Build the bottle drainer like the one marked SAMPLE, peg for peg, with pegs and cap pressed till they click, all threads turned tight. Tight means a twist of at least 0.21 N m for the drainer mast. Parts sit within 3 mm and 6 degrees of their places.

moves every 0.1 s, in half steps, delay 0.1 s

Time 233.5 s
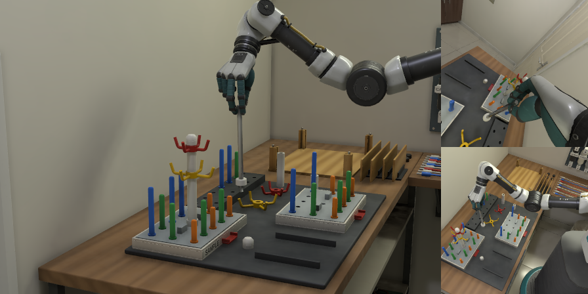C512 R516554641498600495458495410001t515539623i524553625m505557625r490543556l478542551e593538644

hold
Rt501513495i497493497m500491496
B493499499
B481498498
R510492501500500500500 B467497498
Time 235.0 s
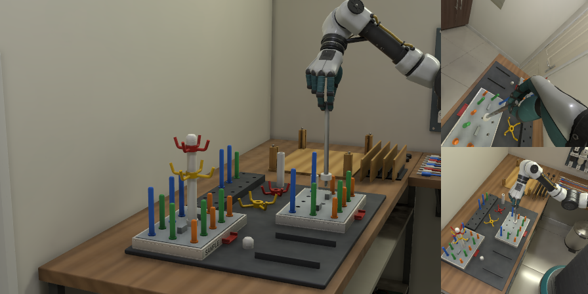C512 R571553649497600495455494411001t515539623i523553625m505557625r490543556l478542551e645538650

hold
hold
hold
hold
hold
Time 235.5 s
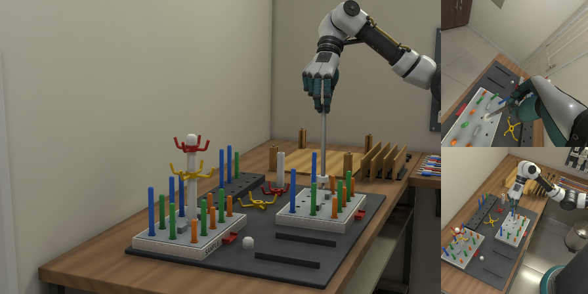C512 R569553649498600495455495411001t515539623i523553625m505557625r490543556l478542551e646538651

hold
hold
hold
hold
R503496497
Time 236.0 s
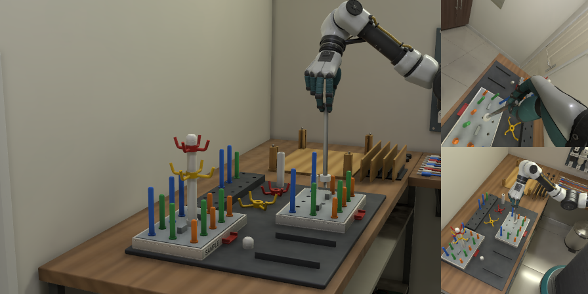C512 R569554649498600495455495411001t515539623i523553625m505557625r490543556l478542551e646538651

R504500498500496500500
R504508498500490500500
R503516497500484500500
R503522497500480500500
R501520499501480501500
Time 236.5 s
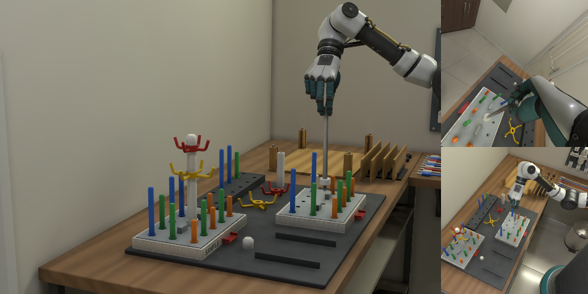C512 R569557649498600495464494407001t515539623i523553625m505557625r490543556l478542551e646536650

R501518499501480501500
R501512499501486501500t500513496
R503506497500492500500
R503502497500496500500
hold
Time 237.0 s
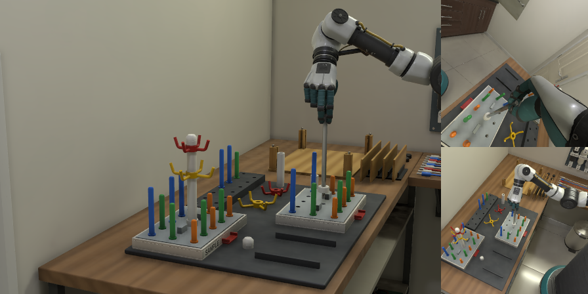C512 R569561649499600495475495403001t514538624i523553625m505557625r490543556l478542551e644533649

hold
hold
hold
hold
hold
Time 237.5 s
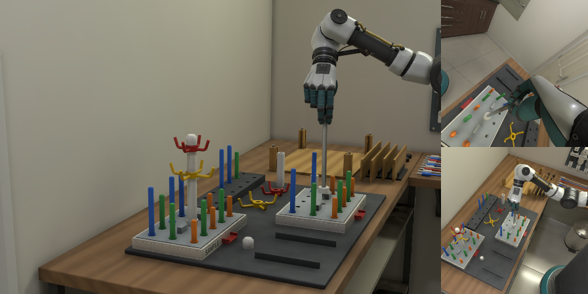C512 R569561649498600495475495403001t514538624i523553625m505557625r490543556l478542551e644533649

hold
hold
R504496498
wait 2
R501502493
R500506489
R500506489
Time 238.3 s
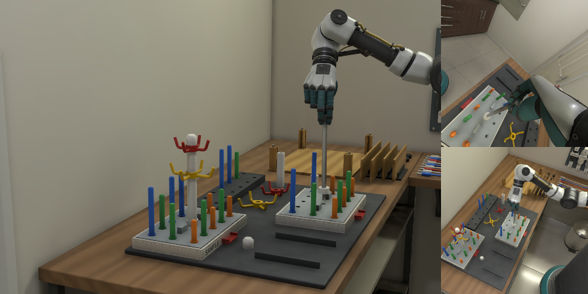C512 R569562649498600495475495403001t514538624i523553625m505557625r490543556l478542551e644533649

hold
hold
hold
hold
hold
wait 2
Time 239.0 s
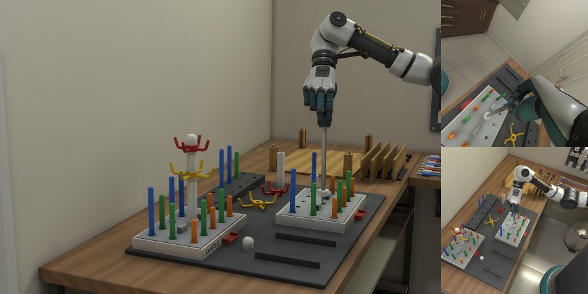C512 R568563648498600495475495403001t514538624i523553625m505557625r490543556l478542551e644534648

hold
R504500496
R504504496
R503508497
R503508497
R504504498
hold
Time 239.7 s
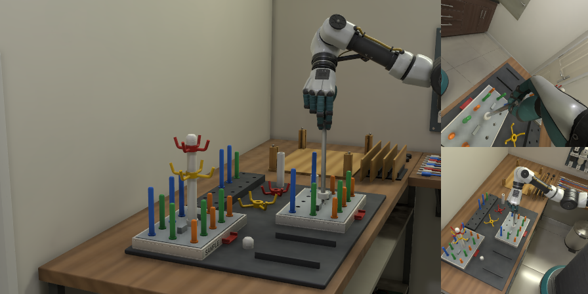C512 R568565648499600495475495403001t514538624i523553625m505557625r490543556l478542551e644535648

hold
R503496497
hold
hold
R507500498497500503500
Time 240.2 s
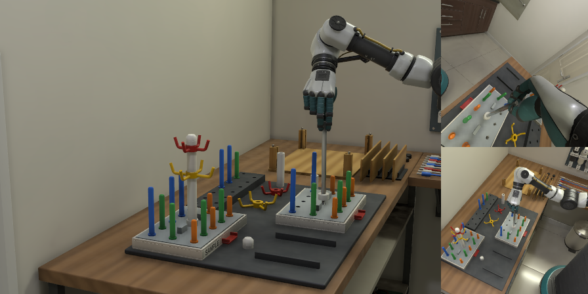C512 R568565648499600495475495403001t514538624i523553625m505557625r490543556l478542551e644535648

R510506501497500506500
R511508503t502514495m500490495
R509506503
R506502500
hold
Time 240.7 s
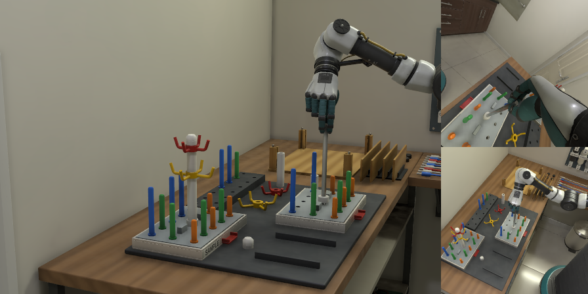C512 R569567649496600494475493403001t514538624i523553625m505557625r490543556l478542551e646538650

hold
R504498498
hold
R503496497507506496500
R500496494514516491500
R500496494511542491500
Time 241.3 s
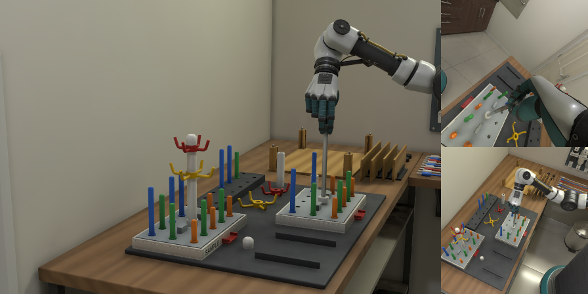C512 R569567649499600498470498405001t514538624i523553625m505557625r490543556l478542551e646539648

R501496496504564496500
R504496498500578500500
R504496498501582501500
R503496497501582501500
R503496497500580500500
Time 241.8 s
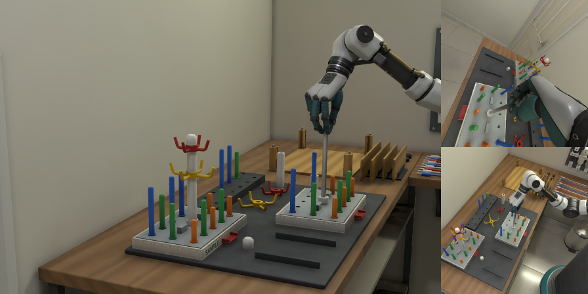C512 R570567649500600500424500435002t514538624i523552625m505557625r490543556l478542551e653552648

R504496498500580500500
R504496498500580500500
R504496498501582499500
R504496498501580499500
R504496498501582499500
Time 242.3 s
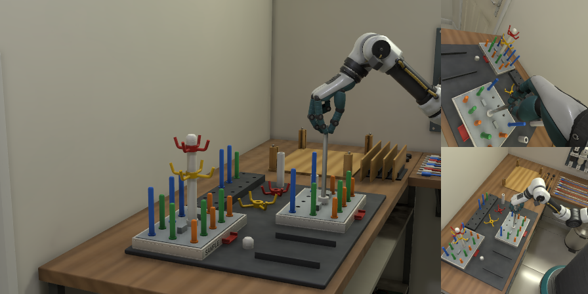C512 R570567648500600499400500506002t514539624i523553625m505557625r490543556l478542551e658563633

R504496498501580499500
R504496498501580499500
R504496498501580499500
R504496498501582499500
R504496498501582499500
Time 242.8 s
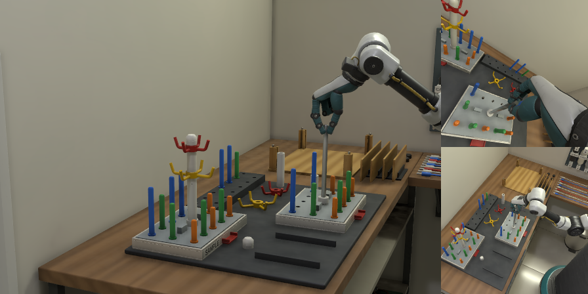C512 R569567648499600500427500568002t514539624i523553625m505557625r490543556l478542551e655560619

R506496500501582499500
R506496500500582497500
R506496500500580497500
R506496500500580497500
R506496497499580499500
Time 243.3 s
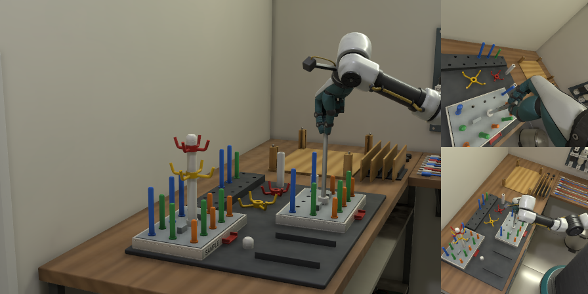C512 R569567648499600500488500599002t514539624i523553625m505557625r490543556l478542551e647548615

R506496497499578499500
R507496498500552497500
R508496497500522497500
hold
hold
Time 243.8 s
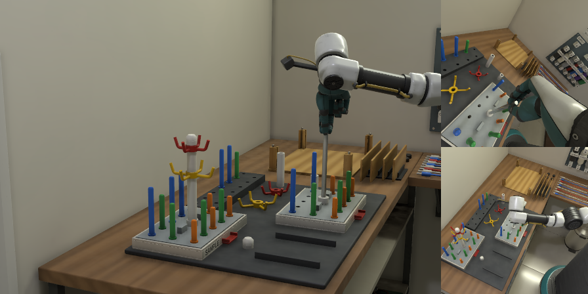C512 R568567648499600501524500597002t514538624i523553625m505557625r490543556l478542551e641536615

Rt502511496i499494498m500492496
Rt501504499i500498499m500497499
R508494497t500499500i500501500m500501500
Rt500497500i500503500m500503500
Rt500495500i500505500m500505500
hold
Ri499502500m500501500
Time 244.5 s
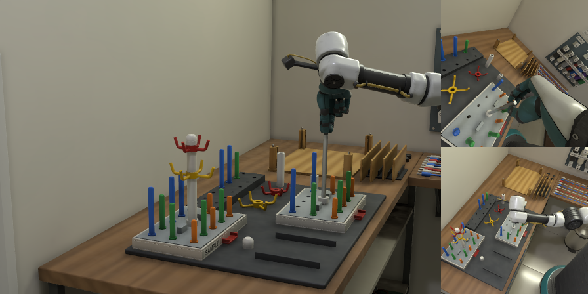C512 R569567648500600500525500597012t515533624i524558625m506561625r490543556l478542551e642536616

hold
R500498497500494500500
R501500496500470500500i499500499
R504500496500442500500
R506498497500422500500i500499500
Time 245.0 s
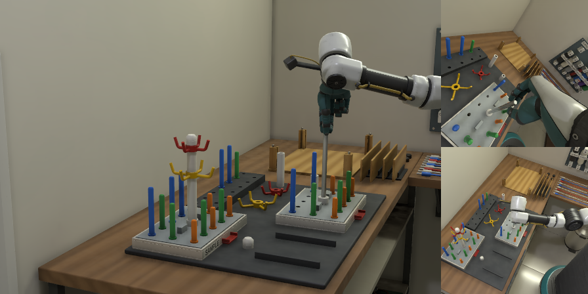C512 R569567648500600500512500599013t515532624i523560625m506561625r490543556l478542551e642538615

R506496500500412500500
R504496498500406500500i500498500
R504498498500406500500
R504498498501406501500i500498499
R506496500501408501500
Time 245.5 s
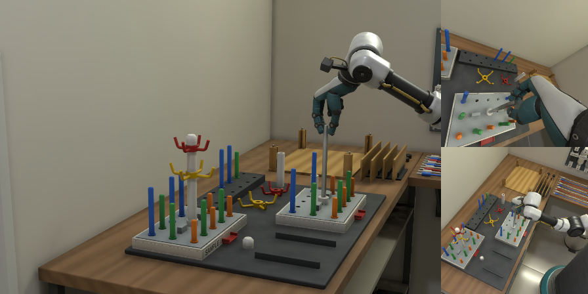C512 R570568648500600500433500574013t515532624i523560625m506561625r490543556l478542551e654559618

R504496498500408500500i500497499
R503496500500406500500
R503496500500406500500
R503496500500404500500
R503496500500406500500i499498499
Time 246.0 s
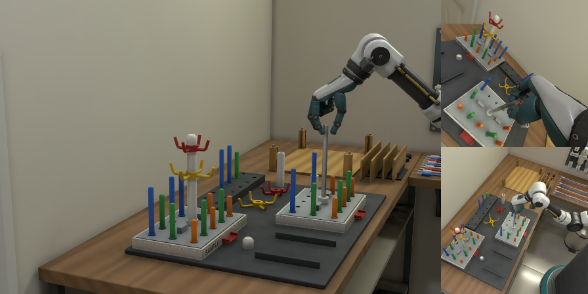C512 R570568648500600500400500502012t515532624i524558625m506561625r490543556l478542551e658563633

R501494501500406500500
R501496501499406499500
R501496501499406499500i500499500
R501496501499408499500
R501496501499406499500
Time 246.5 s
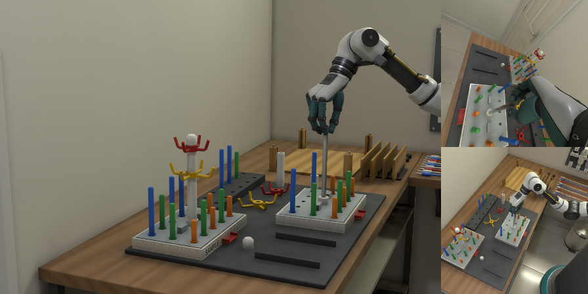C512 R569568649500600501430501429012t515532624i523558625m506561625r490543556l478542551e653552647

R503494500499416499500
R503494500499430501500i500499500
R501496499499442501500i500499500
R503496497500450500500i499500500
R503496497500470500500
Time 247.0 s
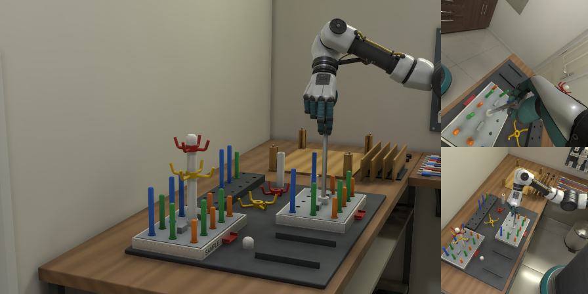C512 R569567649500600499482499402012t515532624i523558625m506561625r490543556l478542551e643532647

R504496498501488501500
R504496498i501500500
hold
Rt500501500i501501500r500499502l500499502
Rt500505500m501496500r500497510l501497509
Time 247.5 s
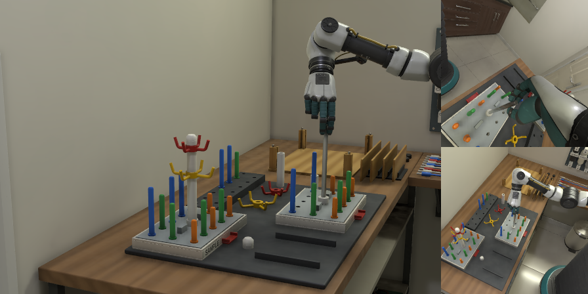C512 R569567649500600500487500401013t515532624i524559625m506561625r490543556l478541551e642529646

Rr500497510
Rt500505500m501496500
Rt500505500i500501500m500501500
Rt500502499m500499499
Rt501506497i500498499m499496498r500500499l500501499
Rt501506497i499496499m499495498r500500497l501500497
